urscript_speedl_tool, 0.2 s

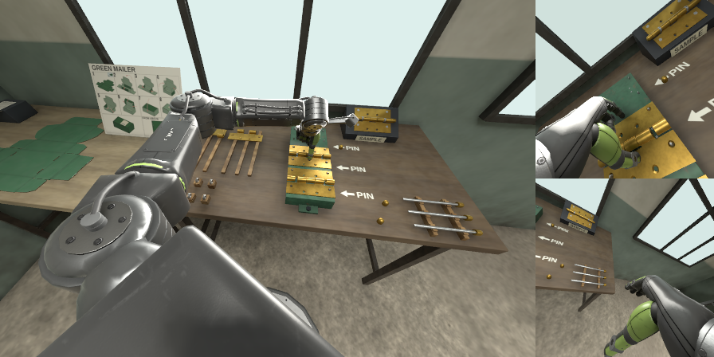R 475 200 32, 0 100 0, 60 0 80, 96, tips 15 -12 123, 21 106 124, 4 106 125, -13 107 122, -28 104 102. L 155 439 509, 5 100 -4, -12 -4 -99, 46, tips 15 -6 125, 15 -89 126, 6 -45 64, -10 -42 57, -22 -41 52. Base. Head 37 50. Camera 1317, 0 77 64, 100 0 0

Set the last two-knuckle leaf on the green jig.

speedl(in_tool([0.000, 0.000, 0.000, 0.00, 0.00, 0.00]), a=5) # right
rq_move(0) # right
set_thumb([0.000, 0.000, 0.000]) # right
set_index([0.000, 0.000, 0.000]) # right
set_middle([0.000, 0.000, 0.000]) # right
set_ring([0.000, 0.000, 0.000]) # right
set_little([0.000, 0.000, 0.000]) # right
speedl(in_tool([0.000, 0.000, 0.000, 0.00, 0.00, 0.00]), a=5) # left
rq_move(126) # left
set_thumb([0.000, 0.000, 0.000]) # left
set_index([0.000, 0.000, 0.000]) # left
set_middle([0.000, 0.004, 0.019]) # left
set_ring([0.000, 0.003, 0.011]) # left
set_little([0.002, 0.005, 0.018]) # left
set_base([0.000, 0.000, 0.00])
set_head([0.00, 0.00])
